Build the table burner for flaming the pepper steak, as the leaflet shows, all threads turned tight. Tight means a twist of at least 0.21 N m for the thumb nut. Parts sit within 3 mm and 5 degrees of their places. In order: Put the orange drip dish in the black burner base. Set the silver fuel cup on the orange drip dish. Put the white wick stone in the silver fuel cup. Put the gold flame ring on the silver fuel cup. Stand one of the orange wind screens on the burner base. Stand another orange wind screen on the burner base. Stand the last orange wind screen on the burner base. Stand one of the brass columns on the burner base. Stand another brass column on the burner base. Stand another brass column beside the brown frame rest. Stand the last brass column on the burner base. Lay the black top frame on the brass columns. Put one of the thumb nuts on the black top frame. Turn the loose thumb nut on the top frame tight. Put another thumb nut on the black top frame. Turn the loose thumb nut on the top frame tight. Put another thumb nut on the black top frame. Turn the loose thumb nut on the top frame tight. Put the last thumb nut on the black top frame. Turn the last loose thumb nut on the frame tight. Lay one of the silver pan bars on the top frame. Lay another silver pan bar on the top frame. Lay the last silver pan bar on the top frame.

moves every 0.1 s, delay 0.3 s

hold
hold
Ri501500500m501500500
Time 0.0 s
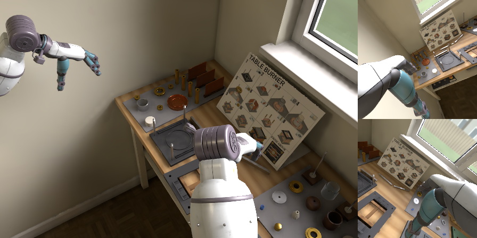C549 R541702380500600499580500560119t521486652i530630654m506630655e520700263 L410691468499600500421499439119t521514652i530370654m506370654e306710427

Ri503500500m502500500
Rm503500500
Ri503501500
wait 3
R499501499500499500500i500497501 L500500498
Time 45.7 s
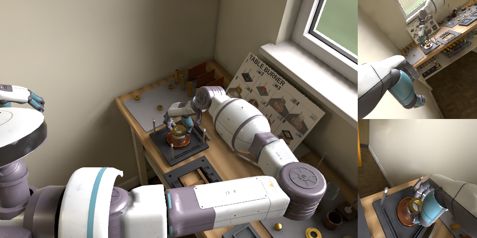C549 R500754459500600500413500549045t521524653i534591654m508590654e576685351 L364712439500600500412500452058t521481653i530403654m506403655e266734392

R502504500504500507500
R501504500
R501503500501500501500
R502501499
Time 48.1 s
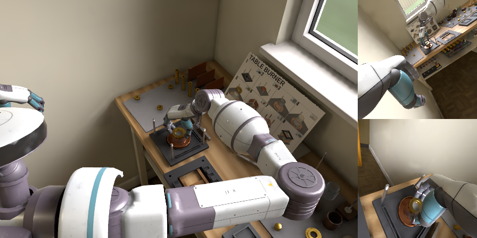C549 R499758459500600500413500548050t521522653i534592655m509592654e575686352 L364712439500600500412500452058t521481653i530403654m506403655e266734392

R501474501t500495500i500506500m500507500
R504459506501501499500t500496500m500505500
R508454514502503499500t500503500i499497500m500497500e500491503
R515462528503505498500t500508500i499492500m500492500e498493512
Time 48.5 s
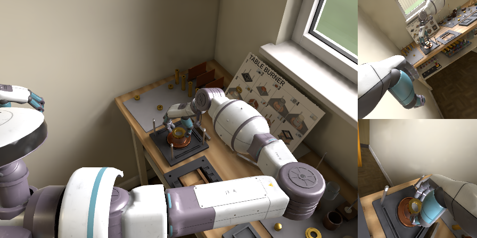C549 R500753460500600500413500548057t521519653i534596655m509596655e576686352 L364712439500600500412500452058t521481653i530403654m506403655e266734392

R523477541504507497500t500512500i500489500m500489500
R528491550505509497500t500512500i500489500m500489500
R529498552507509497500t500510500i500489500m500489500
R529500552507509496500t500508500i500495500m500495500
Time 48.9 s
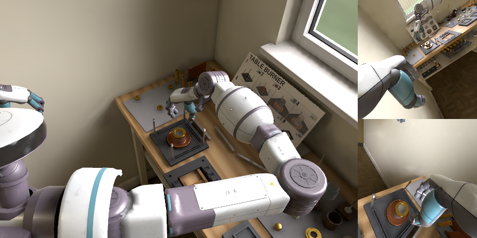C549 R505738470503600504416500554045t521525653i533590655m509591655e575683355 L364712438500600500412500452058t521481653i530403654m506403655e266734392

R529499551507509496500t500503500i500496500m500496500
R529499551507510496500t500503500m500498500
R529500552508510496500t501503499i500496499m500496499e491503525
R529501552508509495500t500501500i500499500m500499500e490502526
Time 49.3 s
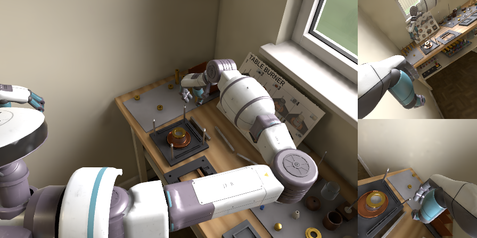C549 R517737491508599511423499564026t521535653i534581655m509581655e572686365 L364712439500600500412500452058t521481653i530403654m506403655e266734392

R529500552508509495500e489503527
R529501551507509496500e487506530
R529501552507509496500e486504529
R528505550507509496500t500501500e485505529
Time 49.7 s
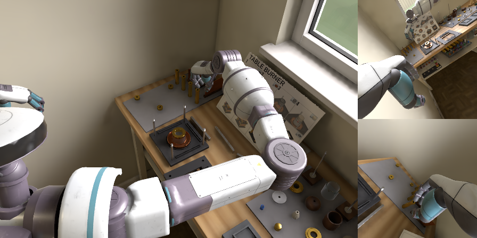C549 R529737511515597519432497573022t521536653i534579655m509579654e568688376 L364712439500600500412500452058t521481653i530403654m506403655e266734392

R525512545507509496500
R517519531505506497500
R508522516503503498500
R503517504
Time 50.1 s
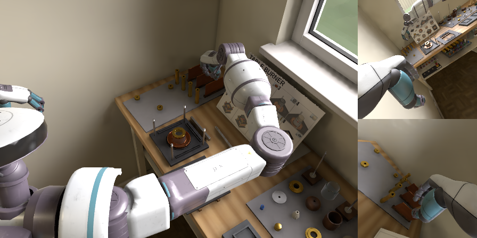C549 R541739531521595524441493580022t521537653i534579655m509579655e562690388 L364712439500600500412500452058t521481653i530403654m506403655e266734392

hold
R500500499501500499500
R499500500
hold
